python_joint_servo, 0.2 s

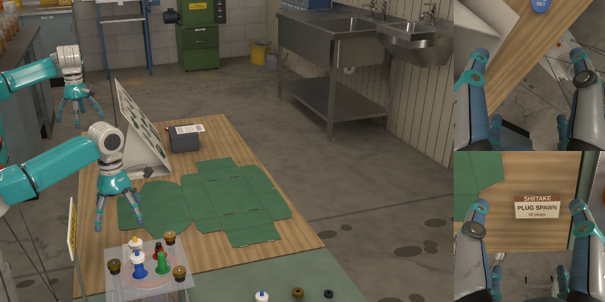R joints 72 63 -50 80 -94 101 -18, 540 -378 142, 1 0 -100, -68 -74 -1, 126, tips 0 -73 123, 72 0 123, 0 72 123, -72 0 123. L joints 94 46 -57 106 -76 105 -7, 402 119 235, 0 0 -100, 0 -100 0, 126, tips 0 73 123, 73 0 123, 0 -73 123, -73 0 123. Torso joints 373. Base. Camera 667 -1404 777, 14 89 -43, 98 -17 -3
right.servo_j([1.250, 1.105, -0.877, 1.390, -1.647, 1.765, -0.305])
right.gripper.move(0.126)
right.move_thumb(0.000, -0.073, 0.123)
right.move_index(0.072, 0.000, 0.123)
right.move_middle(0.000, 0.072, 0.123)
right.move_ring(-0.072, 0.000, 0.123)
left.servo_j([1.647, 0.807, -0.995, 1.852, -1.318, 1.829, -0.126])
left.gripper.move(0.126)
left.move_thumb(0.000, 0.073, 0.123)
left.move_index(0.073, 0.000, 0.123)
left.move_middle(0.000, -0.073, 0.123)
left.move_ring(-0.073, 0.000, 0.123)
torso.move(0.373)
base.move(0.000, 0.000, 0.000)

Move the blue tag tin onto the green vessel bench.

right.servo_j([1.245, 1.103, -0.878, 1.383, -1.650, 1.758, -0.312])
right.move_thumb(0.000, -0.070, 0.123)
right.move_index(0.070, 0.000, 0.123)
right.move_middle(0.000, 0.070, 0.123)
right.move_ring(-0.070, 0.000, 0.123)
left.servo_j([1.663, 0.776, -1.028, 1.821, -1.329, 1.806, -0.138])
left.move_thumb(0.000, 0.069, 0.123)
left.move_index(0.068, 0.000, 0.123)
left.move_middle(0.000, -0.068, 0.123)
left.move_ring(-0.068, 0.000, 0.123)
